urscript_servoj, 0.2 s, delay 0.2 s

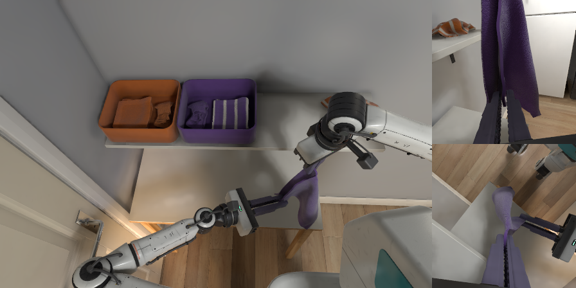R joints 121 5 -81 77 -65 103 -134, 407 39 1227, 7 5 -100, -53 85 0, 3. L joints 78 81 -103 134 -27 11 -83, 382 92 1037, 36 -88 -31, -92 -40 6, 10. Torso joints 404. Base. Camera 61 202 1923, 51 11 -86, 6 -99 -8
servoj([2.1078, 0.0896, -1.4156, 1.3461, -1.1371, 1.8005, -2.3384]) # right
rq_move(249) # right
servoj([1.3535, 1.4221, -1.8045, 2.3400, -0.4658, 0.1986, -1.4544]) # left
rq_move(235) # left
set_torso([0.404])
set_base([0.000, 0.000, 0.0000])

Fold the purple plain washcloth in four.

servoj([2.1079, 0.0893, -1.4153, 1.3459, -1.1369, 1.8009, -2.3392]) # right
rq_move(245) # right
rq_move(249) # left
set_base([0.000, 0.000, -0.0001])
